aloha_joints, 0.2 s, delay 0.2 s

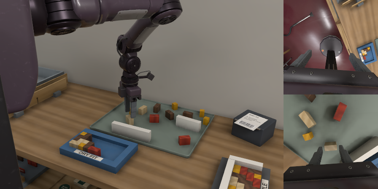R joints 66 90 -101 90 -55 0 5, 321 -548 917, 0 0 -100, -100 9 0, 47. L joints 161 11 -133 120 -34 49 -163, 373 42 1257, 0 0 -100, 0 -100 0, 110. Torso joints 877. Base. Camera -606 -36 1470, 78 -48 -41, -52 -86 1
[2.809, 0.200, -2.317, 2.100, -0.598, 0.859, -2.843, 1.00, 1.144, 1.571, -1.756, 1.569, -0.961, 0.002, 0.090, 0.43, 0.877, 0.000, 0.000, 0.000]

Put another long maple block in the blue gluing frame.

[2.811, 0.202, -2.317, 2.103, -0.598, 0.859, -2.843, 1.00, 1.099, 1.524, -1.782, 1.521, -0.887, 0.010, 0.089, 0.43, 0.877, 0.000, 0.000, 0.000]
